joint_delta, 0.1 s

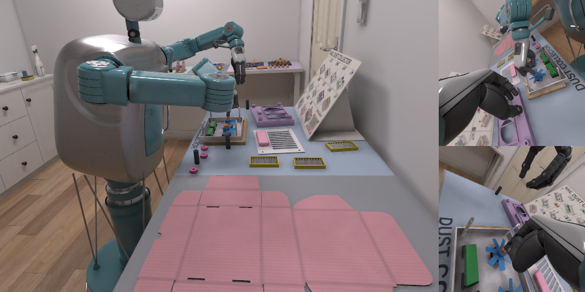R joints 95 -8 -89 104 45 -79 69, 394 192 63, 2 4 -100, 71 71 4, 0, tips 21 44 80, 18 45 124, 7 43 75. L joints 88 86 -56 114 120 -77 -42, 430 334 168, 1 0 -100, -34 94 0, 22, tips 15 -28 125, 24 -66 126, 7 -66 125. Torso joints 170. Base. Camera 513 -970 418, -13 91 -39, 99 11 -6

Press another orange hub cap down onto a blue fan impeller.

R489501485496494506500500t500500500i499503501m500500500 L500499500497500498499501t500500500i500500500m500500500 T499 B500500500
